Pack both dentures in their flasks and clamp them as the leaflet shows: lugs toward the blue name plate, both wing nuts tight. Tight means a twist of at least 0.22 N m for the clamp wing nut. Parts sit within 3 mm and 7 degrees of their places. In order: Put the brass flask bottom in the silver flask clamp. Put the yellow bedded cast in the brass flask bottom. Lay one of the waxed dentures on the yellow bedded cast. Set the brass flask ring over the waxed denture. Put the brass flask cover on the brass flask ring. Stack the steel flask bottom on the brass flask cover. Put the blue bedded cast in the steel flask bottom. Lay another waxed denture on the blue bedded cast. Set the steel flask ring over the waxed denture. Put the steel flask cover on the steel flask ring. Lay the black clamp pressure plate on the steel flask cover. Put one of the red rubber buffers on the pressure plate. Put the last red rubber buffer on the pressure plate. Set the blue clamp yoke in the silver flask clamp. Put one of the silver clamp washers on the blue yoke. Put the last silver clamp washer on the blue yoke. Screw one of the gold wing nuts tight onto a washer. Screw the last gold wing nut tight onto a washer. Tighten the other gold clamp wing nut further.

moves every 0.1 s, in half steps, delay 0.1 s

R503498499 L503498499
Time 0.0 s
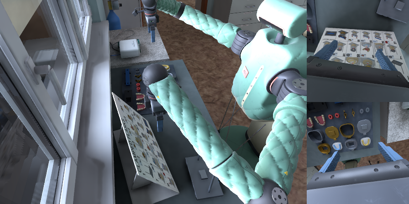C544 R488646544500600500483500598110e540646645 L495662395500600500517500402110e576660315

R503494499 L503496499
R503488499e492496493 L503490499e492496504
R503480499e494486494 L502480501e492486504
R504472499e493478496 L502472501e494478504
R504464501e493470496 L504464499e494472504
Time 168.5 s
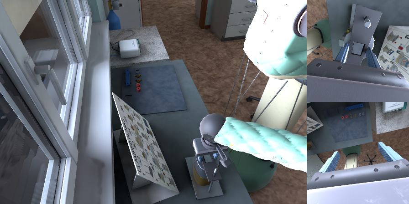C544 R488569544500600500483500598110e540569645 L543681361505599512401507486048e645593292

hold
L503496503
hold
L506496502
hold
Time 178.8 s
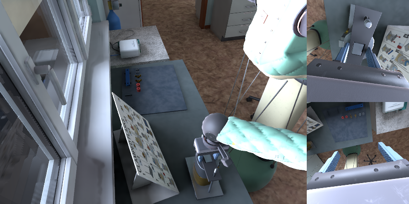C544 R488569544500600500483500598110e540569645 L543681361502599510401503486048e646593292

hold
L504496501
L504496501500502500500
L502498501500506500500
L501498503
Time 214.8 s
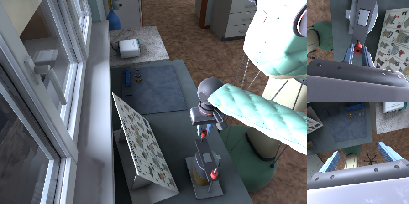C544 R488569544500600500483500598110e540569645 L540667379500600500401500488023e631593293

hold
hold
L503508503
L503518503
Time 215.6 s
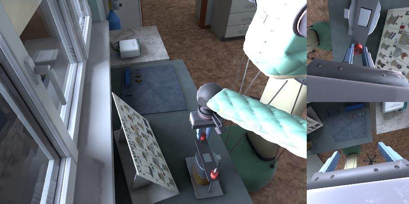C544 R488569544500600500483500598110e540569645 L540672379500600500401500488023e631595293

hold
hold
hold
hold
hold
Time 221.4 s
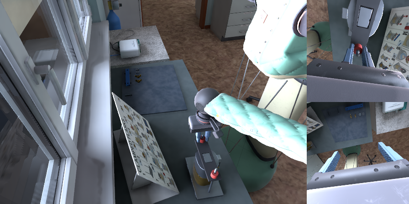C544 R488569544500600500483500598110e540569645 L540676379503600501401503489023e629597294

L504500501
L504500501
L504502501
L502502501
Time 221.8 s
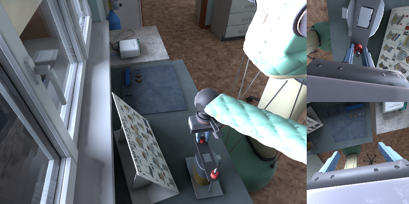C544 R488569544500600500483500598110e540569645 L540677379503600501401503489023e629597294

L502502501
hold
L502500501
L502500501501500498500
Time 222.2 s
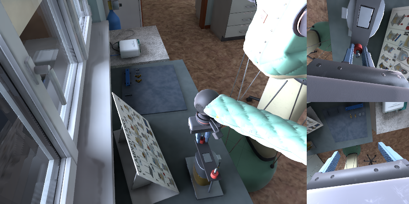C544 R488569544500600500483500598110e540569645 L540678379503600501401503489023e629597294

L504500501
L504500501
L504502501
L502502501
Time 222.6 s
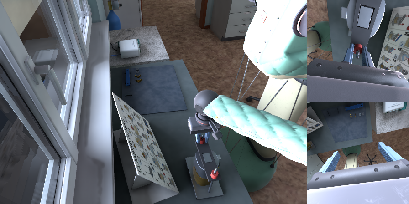C544 R488569544500600500483500598110e540569645 L540678379504600501401504489023e629597294

hold
L502500501
L502502501
hold
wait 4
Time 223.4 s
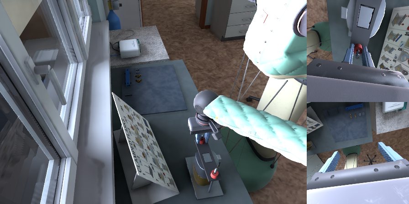C544 R488569544500600500483500598110e540569645 L540679379504600501401504489023e629598294

hold
L502498501
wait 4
L502498501500500500517
hold
hold
hold
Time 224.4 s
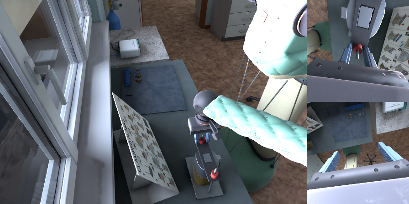C544 R488569544500600500483500598110e540569645 L540679379504600501401504489040e629598294

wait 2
L502496501
L502490501
L502482501
L501476503
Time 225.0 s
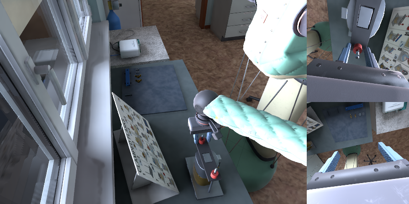C544 R488569544500600500483500598110e540569645 L540677379504600501401504489040e629597294

L501468503
L499450502
L497436508
L487434527
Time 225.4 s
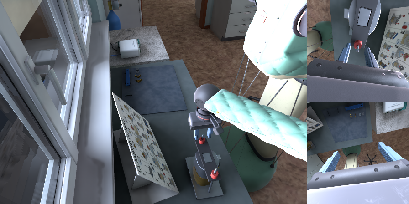C544 R488569544500600500483500598110e540569645 L540668379504600501401504489040e629595294

L473448550499500502500
L458474575e399506525
L449496590e375516539
L443510601e367524546
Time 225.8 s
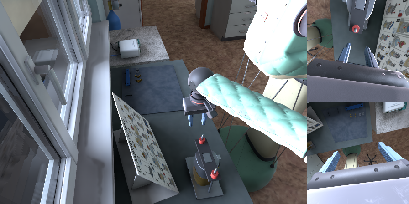C544 R488569544500600500483500598110e540569645 L532662393503600501401503489040e612596298

L443514601e371524552
L445516600
L445516602499500502500
L446522598
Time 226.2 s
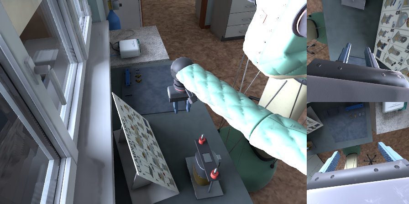C544 R488569544500600500483500598110e540569645 L519666414504600501401504488040e587600309

L447524596
L447524596e399526576
L445522595501500503500e404522580
L444522597e409524583
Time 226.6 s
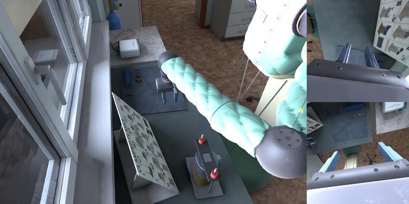C544 R488569545500600500483500598110e540569646 L507671434503600500401503488040e567605323

L444524597e414528587
L445524595e419526591
L444526597499500502500
L445524595
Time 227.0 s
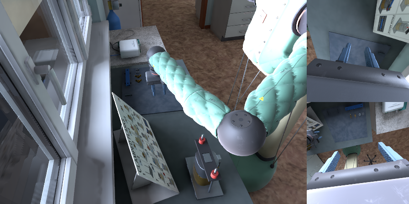C544 R488569545500600500483500598110e540569646 L495677454503600500401503488040e550610341

L447522596501500503500
L445522595
L445522594e442518603
L445522595501500504500
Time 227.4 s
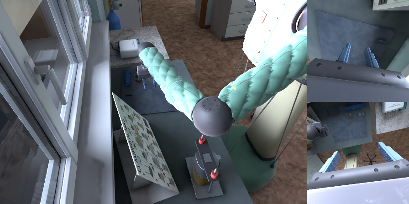C544 R488569545500600500483500598110e540569645 L483682474503600500401503488040e537615361

L444522597
L447524594
L445524594
L446524594e464516619
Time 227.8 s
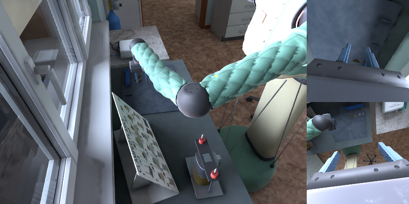C544 R488569545500600500483500598110e540568645 L471688495502600500401502488040e528618382

L446522594e468512622
L445522595e475516626
L446522594e482520629
L443522595e485514638
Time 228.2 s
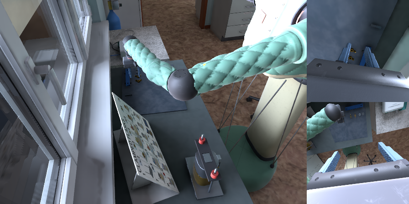C544 R488569545500600500483500598110e539568645 L459693515502600500401502488040e523620406

L444524593499500504500
L449528588
L454532580
L468538552
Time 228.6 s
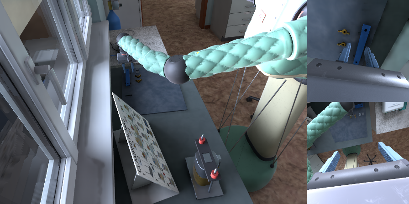C544 R488569545500600500483500598110e539568645 L447700534501600500401501488040e522623433

L483538526
L494524504
L501506498501500503500
hold
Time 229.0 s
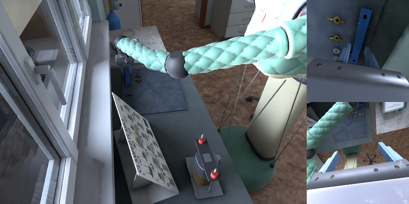C544 R488569545500600500483500598110e539568645 L445706537500600500401500488040e523625439

hold
hold
hold
hold
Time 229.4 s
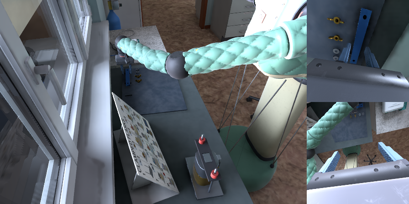C544 R488569545500600500483500598110e539568645 L445706537500600500401500488040e523625439

L503496497
hold
L503496497
hold
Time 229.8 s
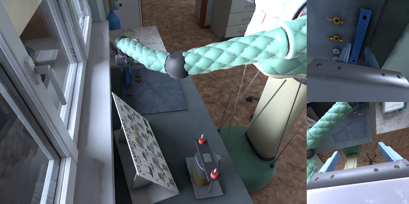C544 R488569545500600500483500598110e539568645 L445706537500600500401500488040e523625439

hold
L503516497
L503534497e511518537
L503540497
L501528498
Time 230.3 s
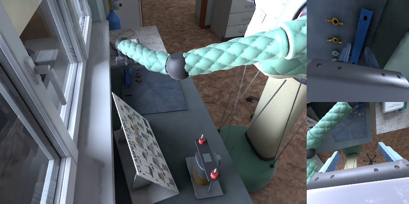C544 R488569545500600500483500598110e539568645 L445711537500600500401500488040e524627441

L503516497
hold
hold
hold
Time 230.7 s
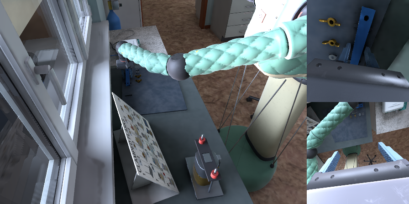C544 R488569545500600500483500598110e539568645 L445714537500600500401500488040e524629441

hold
L503496499500500500460
hold
hold
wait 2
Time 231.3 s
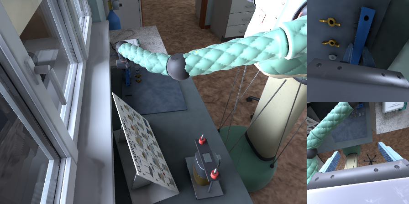C544 R488569545500600500483500598110e539568645 L445714537500600500401500488026e524629441

hold
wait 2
L509470486
L518446472
L532438443e488480429
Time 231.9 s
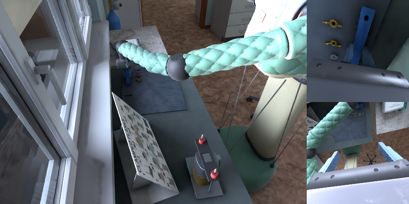C544 R488569545500600500483500598110e539568645 L446711535500600500401500488025e524628439

L546448418e493484403
L552458401e500490388
L558464397e508498387
L556470401e512496394
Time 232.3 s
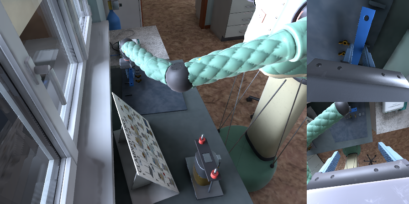C544 R488569544500600500483500598110e539568645 L456701516499600500401499488025e523623410

L557468399e516492396
L557468399e522492396
L557470399e524490403
L558470397500498500500
